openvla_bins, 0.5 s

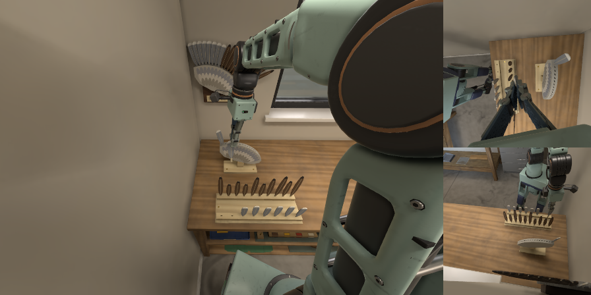R 46 -23 563, -8 74 67, -19 -67 72, 2. Base. Head 24 45. Camera 736, 0 -71 -71

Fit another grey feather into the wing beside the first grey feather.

114 70 194 126 113 94 0 128 128 128 128 128
